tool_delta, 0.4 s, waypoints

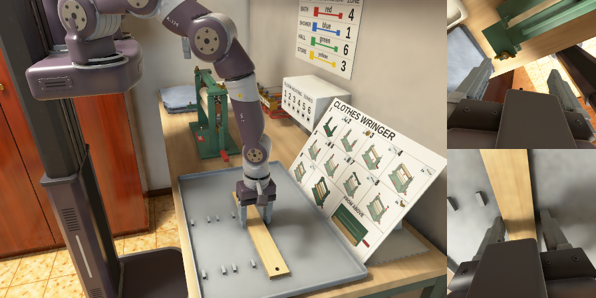R 68 572 650, -1 100 0, 97 1 25, 60. L -135 243 1314, 1 100 0, -37 0 -93, 94. Base. Camera 592, -2 47 88, 100 3 0

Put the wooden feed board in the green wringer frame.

R500500502500500500460 L500500500 B500500500
